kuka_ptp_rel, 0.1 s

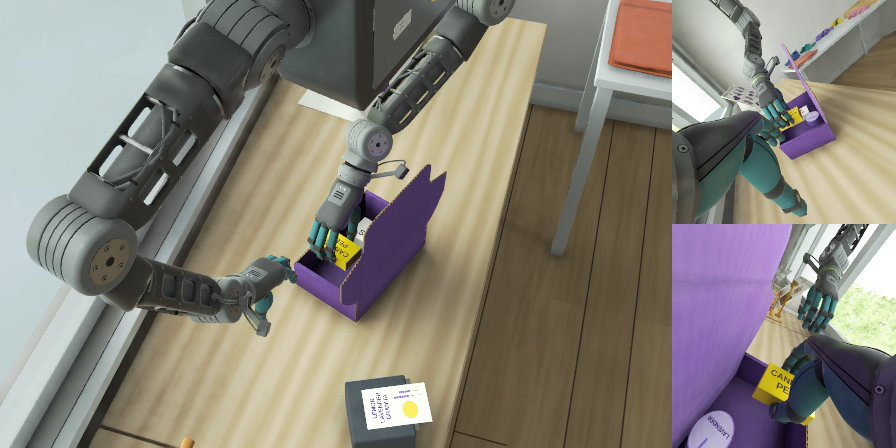R joints -18 27 -70 97 20 -22 -29, 12 70 111, -8 18 -98, 11 98 17, 45, tips 15 17 124, 21 77 125, 4 78 125, -13 78 121. L joints 18 78 -110 111 -153 -16 157, 28 263 163, 1 -17 -99, -6 98 -17, 90, tips 15 6 125, 21 -99 126, 4 -99 125, -12 -100 122. Torso joints 661. Base. Camera -539 909 1455, 34 -52 -78, -85 -53 -2

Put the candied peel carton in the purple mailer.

R: PTP_REL {A1 1.95, A2 -1.25, A3 -1.42, A4 -4.32, A5 1.81, A6 2.64, A7 -0.70}
R: GRIP(30.2)
L: PTP_REL {A1 0.12, A2 0.06, A3 -0.05, A4 0.03, A5 -0.11, A6 0.00, A7 0.13}
L: GRIP(89.5)
